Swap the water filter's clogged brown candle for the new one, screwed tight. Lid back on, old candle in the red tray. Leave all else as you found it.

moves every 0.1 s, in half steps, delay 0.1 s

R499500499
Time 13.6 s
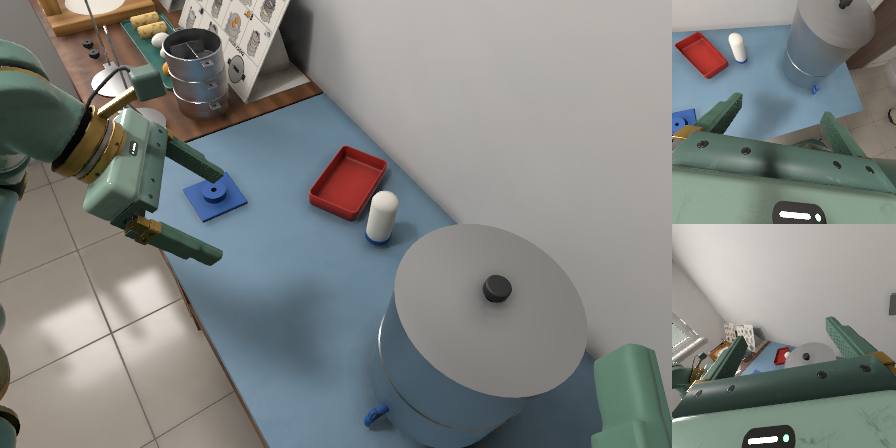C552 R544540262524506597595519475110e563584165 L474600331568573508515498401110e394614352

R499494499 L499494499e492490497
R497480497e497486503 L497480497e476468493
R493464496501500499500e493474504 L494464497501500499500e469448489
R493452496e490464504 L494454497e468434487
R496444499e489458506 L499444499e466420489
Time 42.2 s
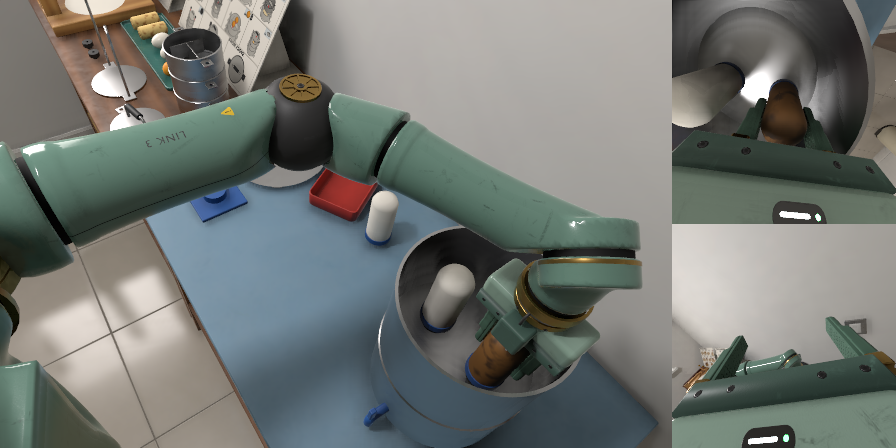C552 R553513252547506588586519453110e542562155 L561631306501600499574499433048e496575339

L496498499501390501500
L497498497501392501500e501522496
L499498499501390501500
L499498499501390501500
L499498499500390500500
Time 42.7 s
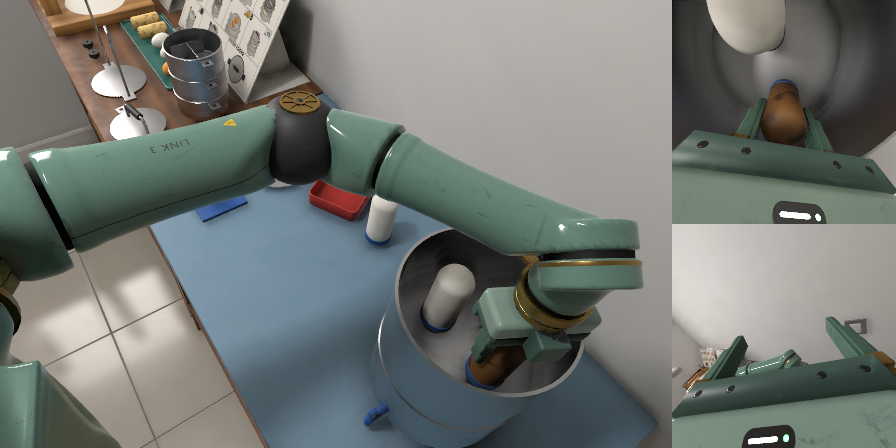C552 R553513252547506588586519453110e542562155 L561631306501600500595499531048e496580338

L499498499500390500500
L499498499500396500500
L499498499500436500500
hold
hold
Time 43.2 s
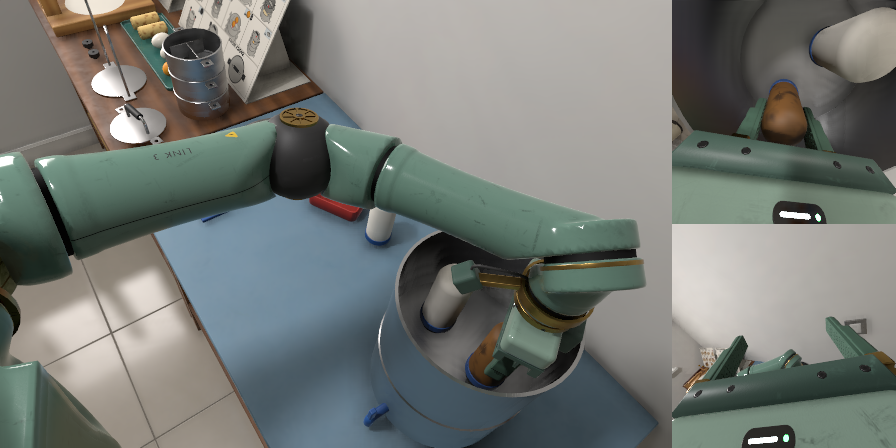C552 R553513252547506588586519453110e542562155 L561631306501600500543499590048e496583338

hold
hold
hold
L497496497
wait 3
L497496497500500500514
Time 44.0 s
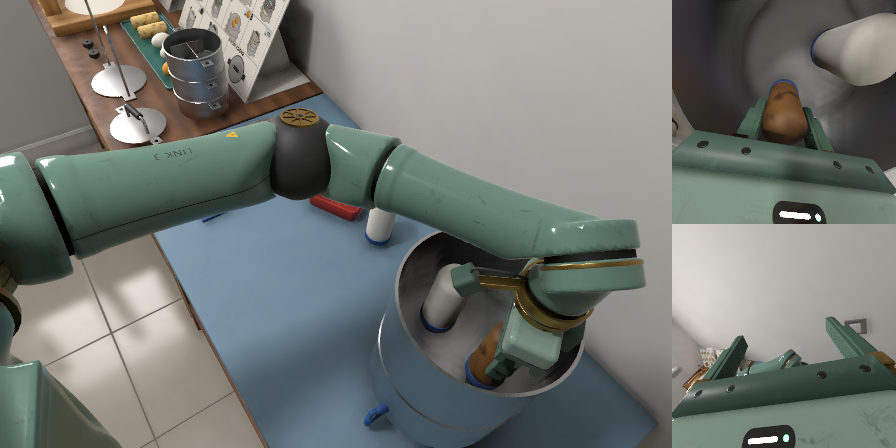C552 R554513252547506588586519453110e542562155 L561631306501600500543499590048e496583338

L497496497499500501511
hold
L500500500500500500500
L500500500500508500500
L500500500500546500500
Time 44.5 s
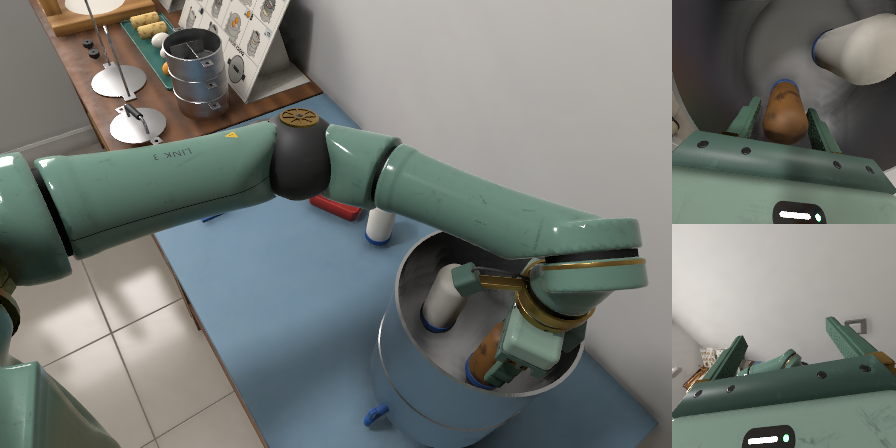C552 R553513252547506588586519453110e542562155 L561631306500600500545500589062e496583337

L499498501500588500507
L499498501500606500500
L499498499500610500500
L500498500500610500500
L499498501500610500500
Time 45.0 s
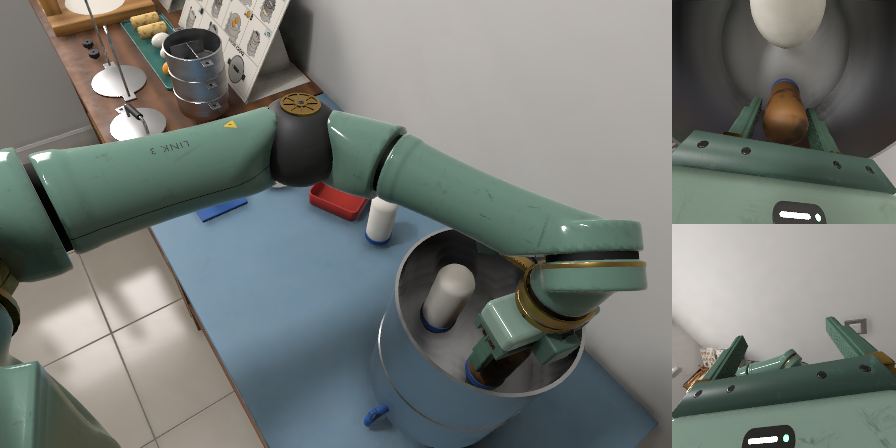C552 R553513252547506588586519453110e542562155 L561631305500600500599500515059e496578338

L499498501499610499500
L500500500500608500500
L500500500500612500500
L499498499499610501500e500490500
L497498500499610501500
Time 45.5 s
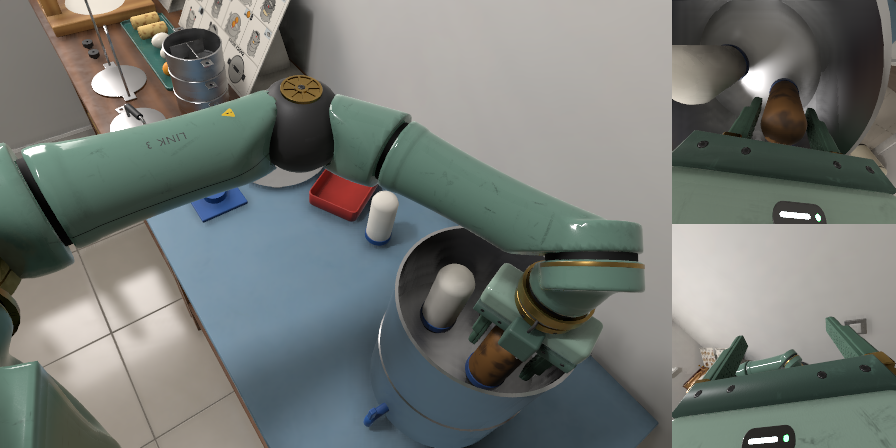C552 R553513252547506588586519453110e542562155 L561630306500600500563500422059e496573338

L499500501500608500500
L500498500499610499500
L499498499500610500500
L497498500500608500500
L500498500500608500500
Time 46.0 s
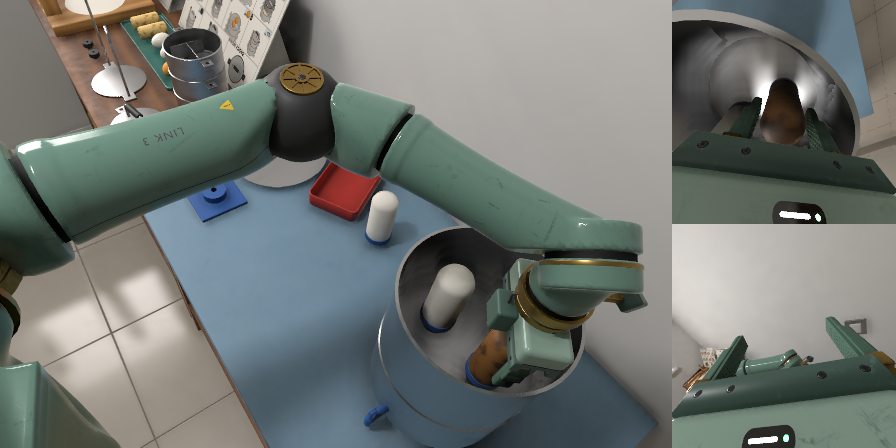C552 R553513252547506588586519453110e542562155 L560630306500600500465501406059e496569338

L500500500499610501500
L500498500499610501500
L499498501500612500500
L497498500500610500500
L499498499499610501500
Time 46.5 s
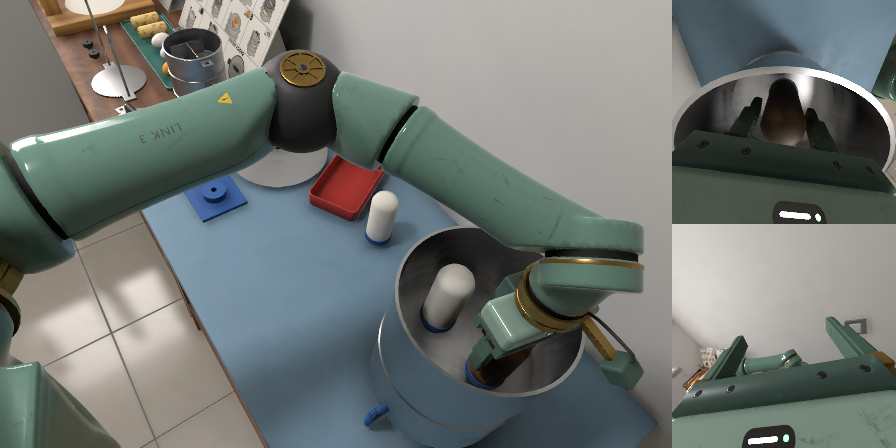C552 R553513252547506588586519453110e542562155 L560630306500600501401501483059e497566338

L499500499499610501500
L500500500500612500500
L499498501500602500500
L500498500500562500500
L499500499499522501500
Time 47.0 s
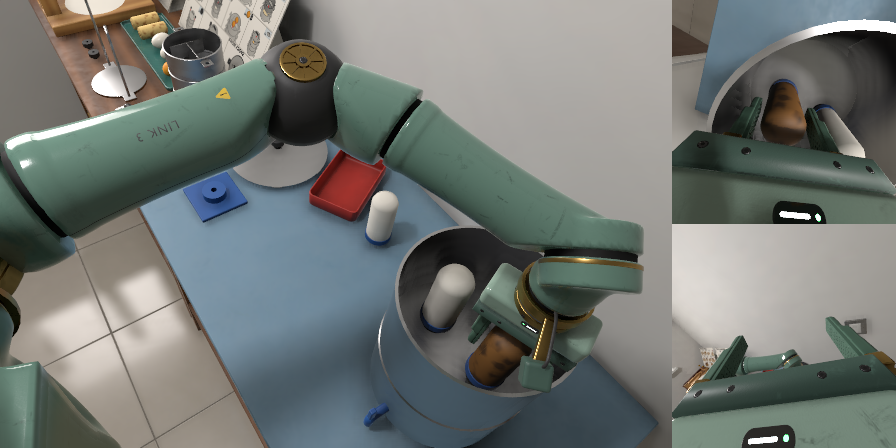C552 R553513252547506588586519453110e542562155 L561630306501600500426500567059e497563337

hold
L499498501500498500460
L499498501500498500460
L499498501500500500460
L499498501500500500490
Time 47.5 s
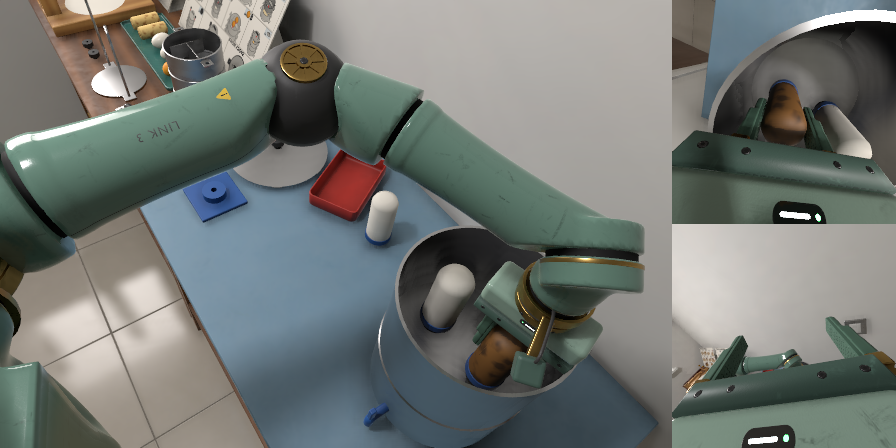C552 R553513252547506588586519453110e542562155 L561630305500600500427500568048e497563337

L499498501500492500490
L499498501500454500490e499512504
L499498501501412499500
L499498501501392499500
L499498501501388499500
L497498500501388499500
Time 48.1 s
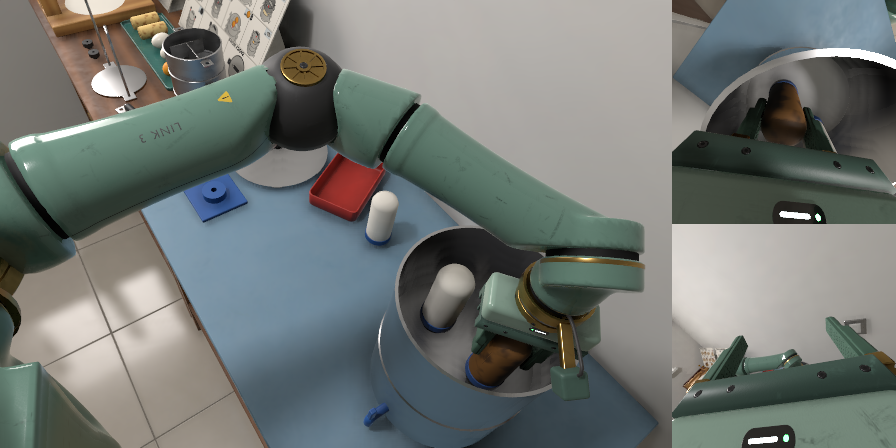C552 R554513252547506588586519453110e542562155 L561630305500600500401500510048e497566338

L497498500503388500500
L497498500503390500500
L496498501503388500500
L496498501503388500500
L496498501503390500500
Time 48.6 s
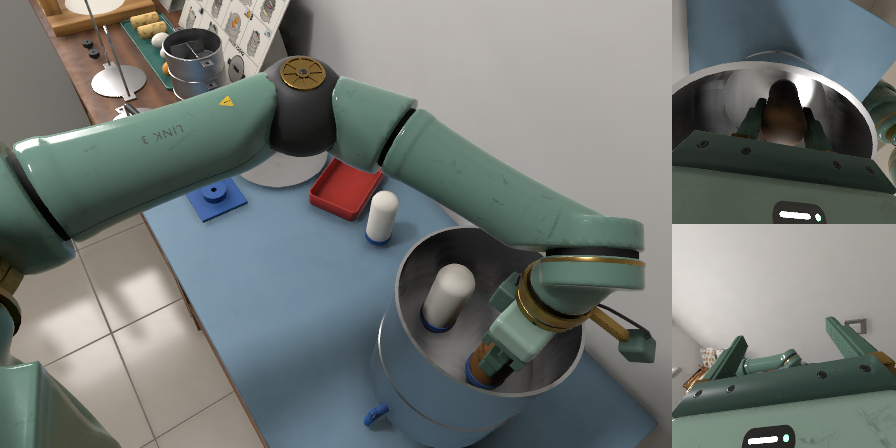C552 R554514252547506588586519453110e542562155 L561630306501600499442500418048e496569338

L494498500501390501500
L494498500501388501500
L496498499501390501500
L496498499501390501500
L494498497501388501500e501520499
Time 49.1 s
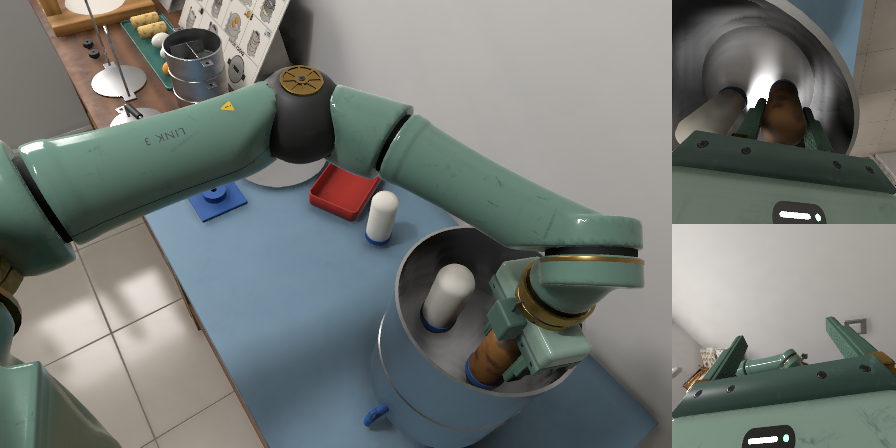C552 R554513252547506588586519453110e542562155 L561630306501600499541499409048e496572339

L494498497501388501500
L494498497501390501500
L496498496501390501500
L496498496501390501500
L496498496500390503500
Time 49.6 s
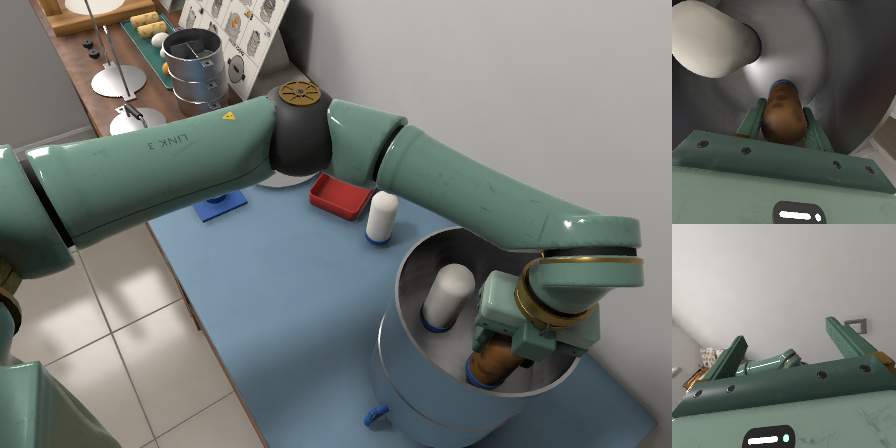C552 R553513252547506588586519453110e542562155 L561630306501600500599499490048e496577339

L496498496500390503500
L499498496499388501500
L499498496499388501500
L499498496500396500500
L499498496500438500500
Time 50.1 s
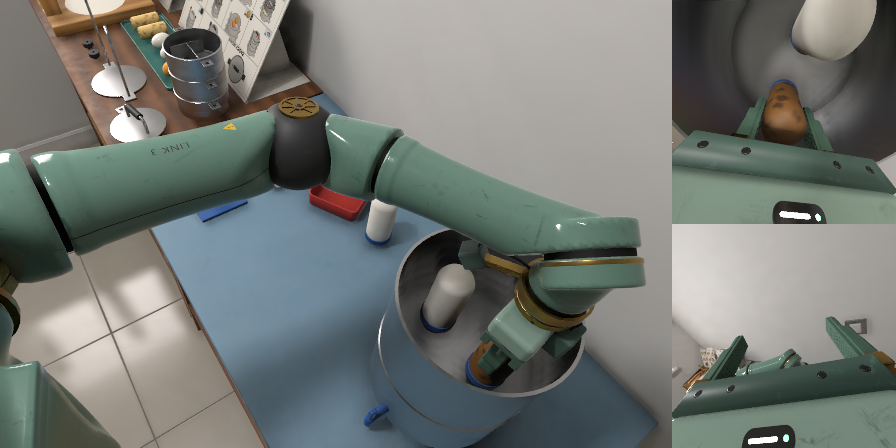C552 R553513252547506588586519453110e542562155 L561630306501600500559499581048e496582338

L499498496499476501500
hold
hold
L500498497500502500515
L500498497500502500511
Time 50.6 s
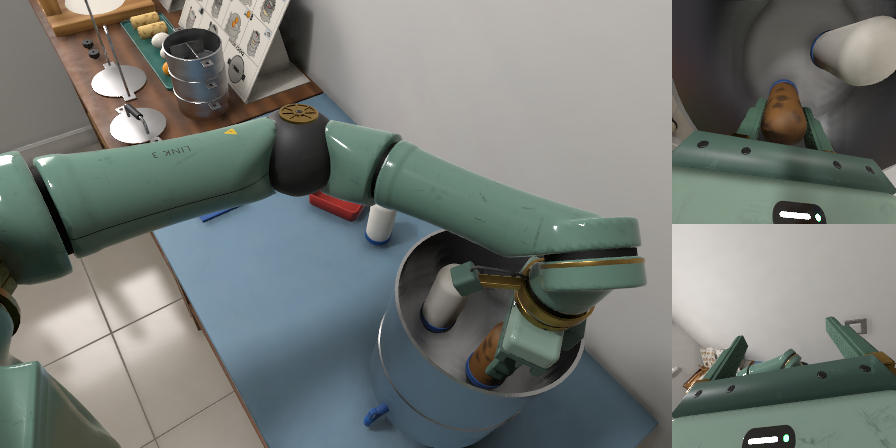C552 R553513252547506588586519453110e542562155 L560630306501600500542499591048e496582338

hold
hold
L499498499499524501500
L499500499499568501500
L497500500500600500500
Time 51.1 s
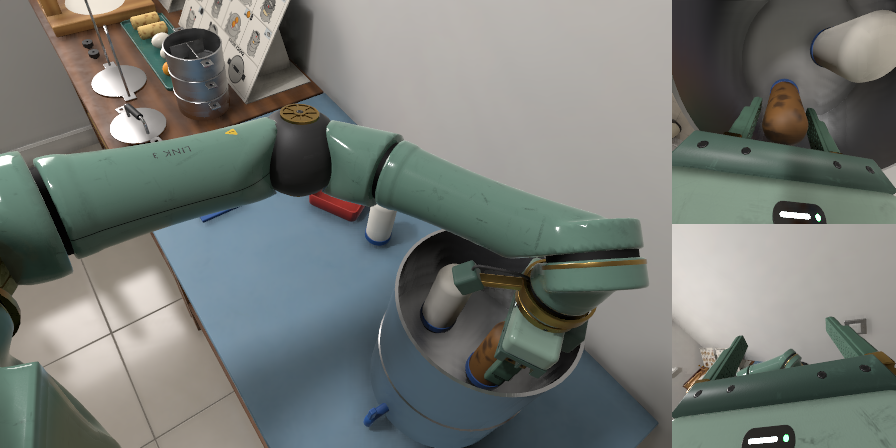C552 R553513252547506588586519453110e542562155 L561630306500600500556500583059e496581338

L499498501500610500500
L500498500500610500500e499488501
L500498500500610500500
L497500500500610500500
L499498501500610500500
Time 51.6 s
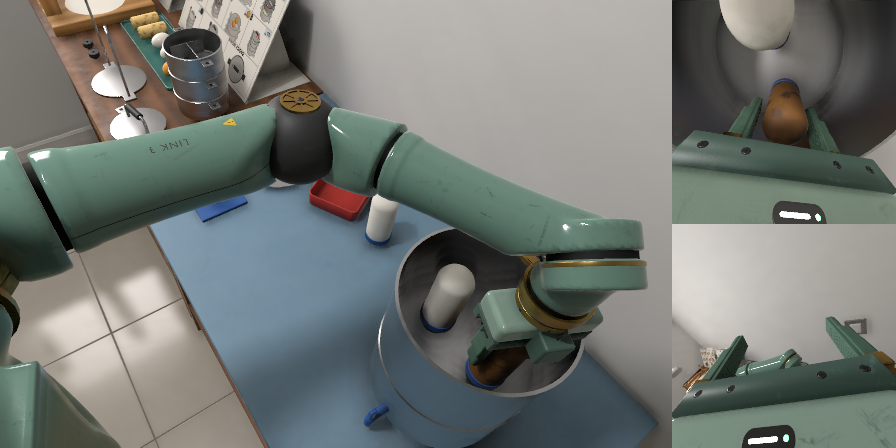C552 R553513252547506588586519453110e542562155 L561630306500600500600500495059e496576338

L500498500499610501500
L500498500499610501500
L499500499500610500500
L497500500499610499500
L499498501497610500500
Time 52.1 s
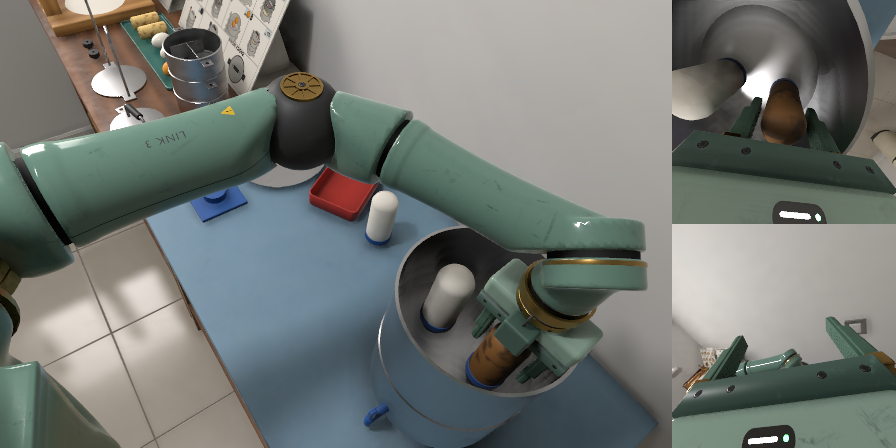C552 R553513252547506588586519453110e542562155 L561630305500600500546500411059e496572338

L500498500500610500500
L499498499500612500500
L499498499500610500500
L499500501500608500500
L500498500499610501500
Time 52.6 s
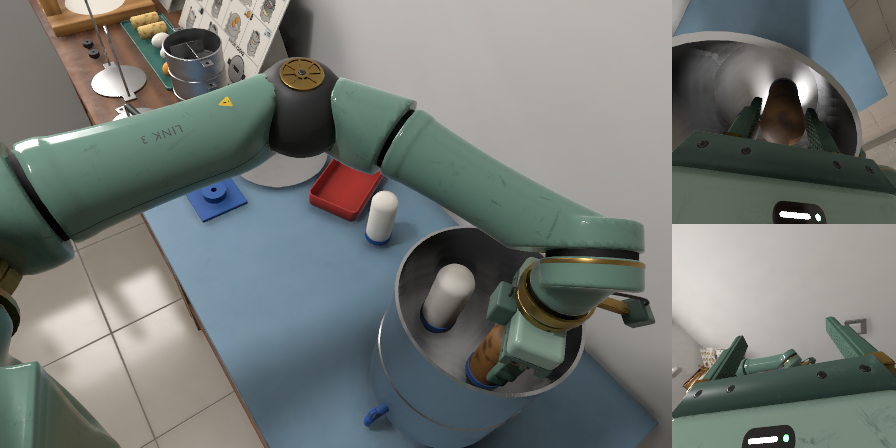C552 R553513252547506588586519453110e542562155 L560630305500600500446500416059e496568338

L499498499499610501500
L500498500500610500500
L499498501500608500500e500498500
L497500500499610501500
L497500500499610501500
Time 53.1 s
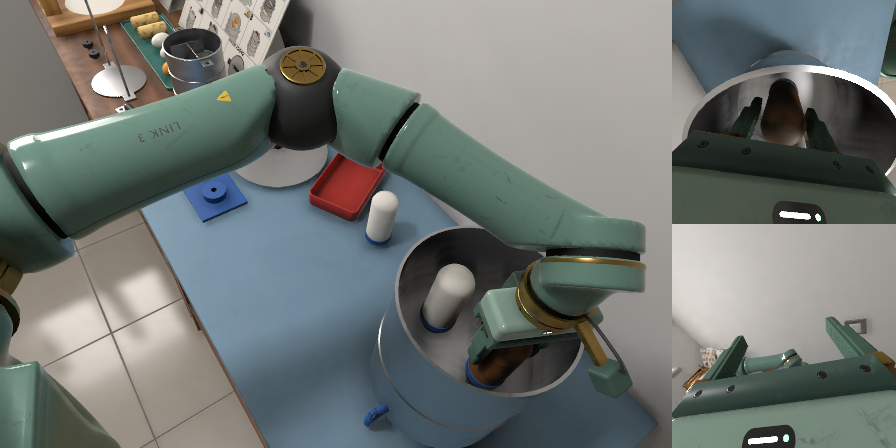C552 R553513252547506588586519453110e542562155 L560630306500600500400500505059e497566337

L500498500500610500500
L500498500500586500500
L499498499500540500500
hold
L500500500
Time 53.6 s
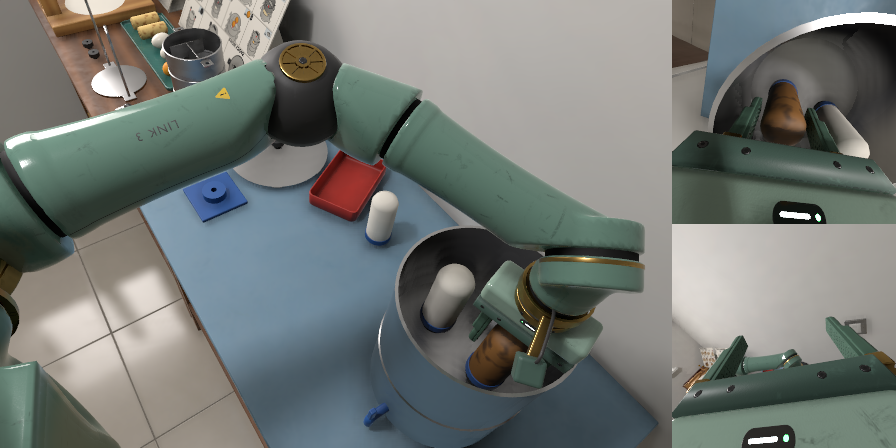C552 R553513252547506588586519453110e542562155 L560630305500600500427500568059e497564337

L500500500500498500460
L500500500500500500460
L499498501500500500460
L499498501500500500490
L499498501500474500490
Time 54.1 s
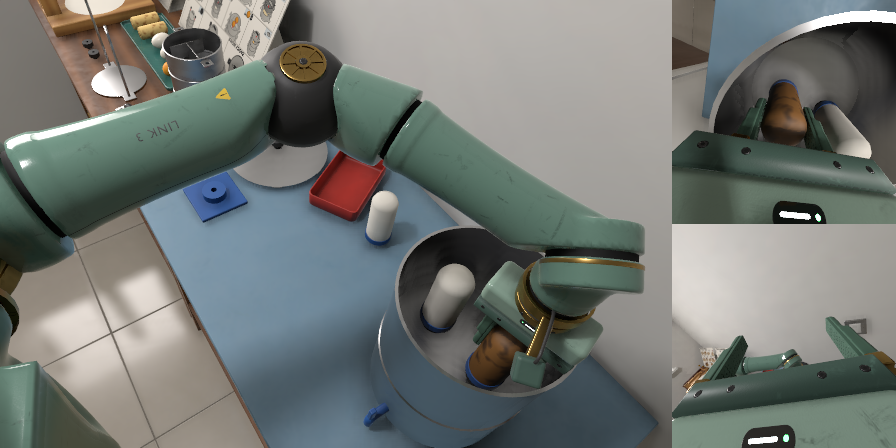C552 R553513252547506588586519453110e542562155 L561630305500600500427500568048e497564337

L499498501500430500490
L499498501500400500500
L499498501500390500500
L499498501500388500500
L497498500501388499500
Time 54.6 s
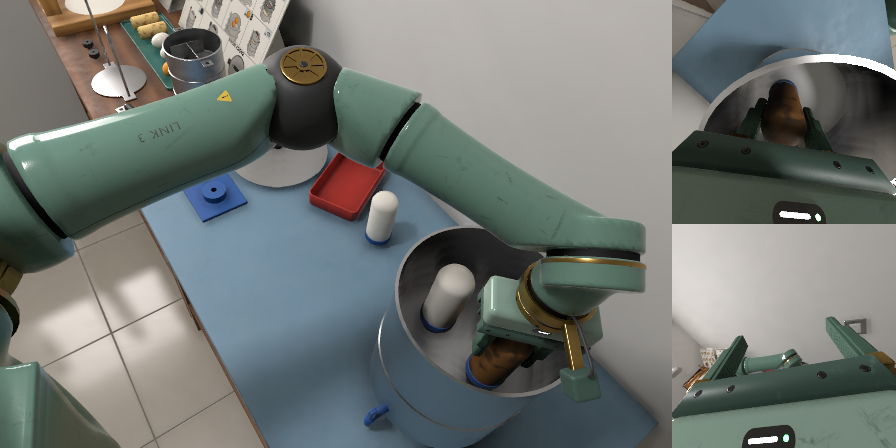C552 R554513252547506588586519453110e542562155 L561630305500600500400500499048e497566337

L497498500501390499500
L497498500501390499500
L496498501501390499500
L496498501503390500500
L494498500503390500500
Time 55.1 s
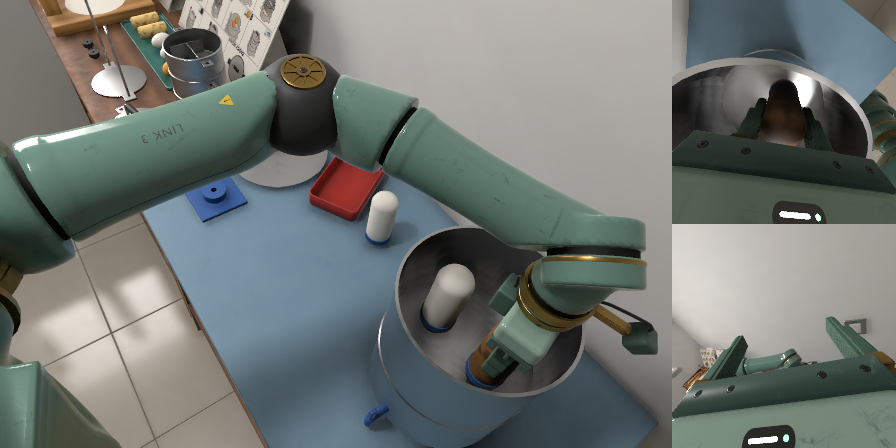C552 R554514252547506588586519453110e542562155 L561630306500600499451500413048e497568338

L494498500503390500500e501518501
L496498499503388500500
L496498499503388500500
L496498499501388501500
L494498497501388501500
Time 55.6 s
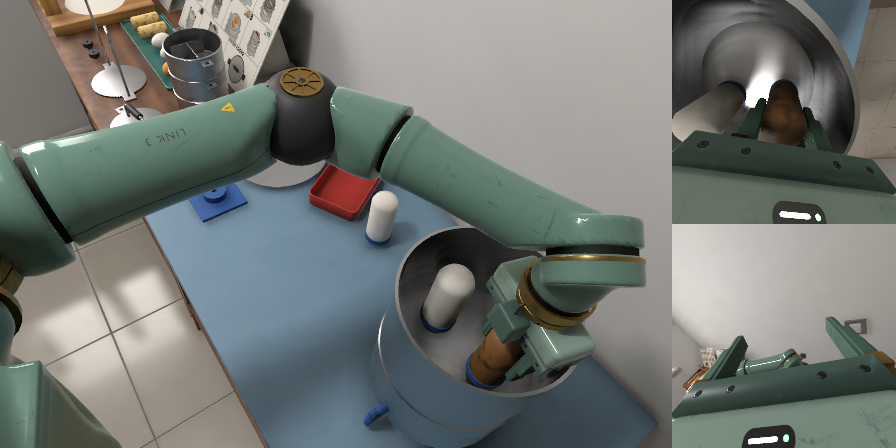C552 R554513252547506588586519453110e542562155 L561630306501600499550499414048e496573339

L494498497501390501500
L494498497501388501500
L496498496501388501500
L496498496501388501500
L496498496501390501500
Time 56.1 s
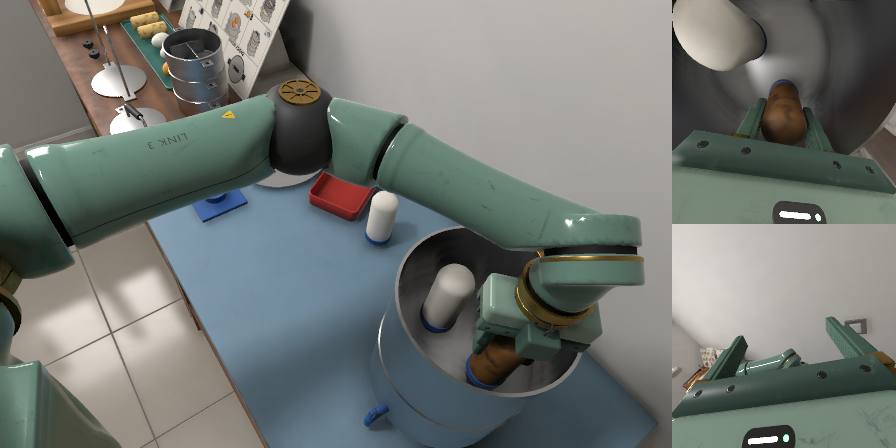C552 R553513252547506588586519453110e542562155 L561630306501600500600499500048e496577339

L497498497501390501500
L499498496501390501500e499524493
L499498496500390500500
L497498497497416500500
L499498499497460500500
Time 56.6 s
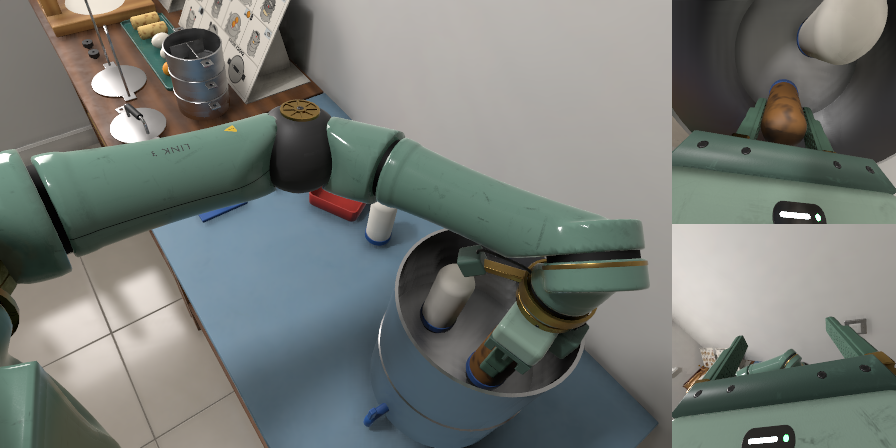C552 R553513252547506588586519453110e542562155 L561630306500600501552499585048e496582338

hold
L499498499500498500500
hold
hold
L499494499
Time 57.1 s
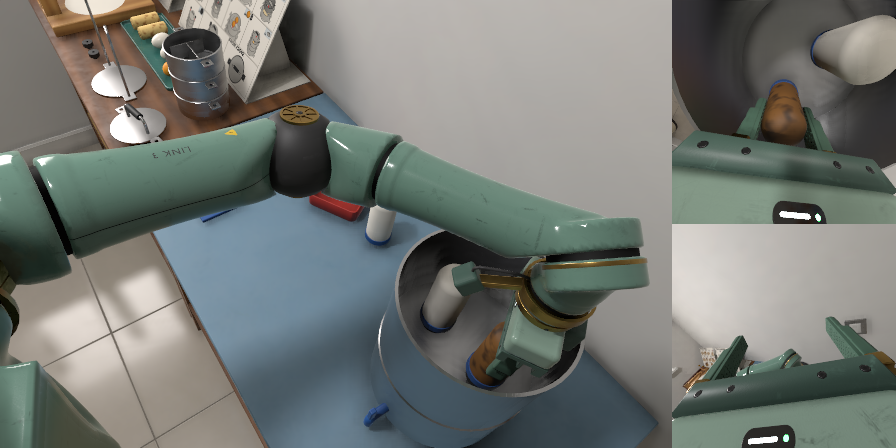C552 R553513252547506588586519453110e542562155 L561630306500600501543499590048e496582338

L499488499
L499484499
L499486499
hold
L500496500
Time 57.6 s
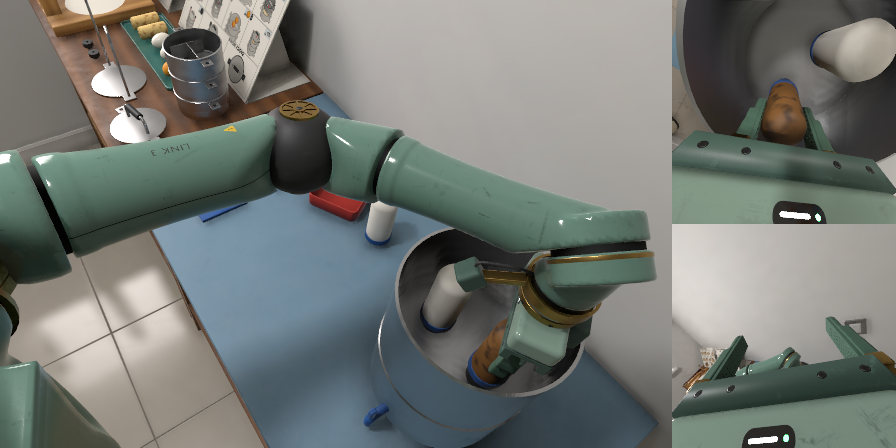C552 R553513252547506588586519453110e542562155 L560628306500600500543500590048e496581338

hold
hold
L497486500
L496470501499500496500
L493452504494500489500
L487438504493500482500
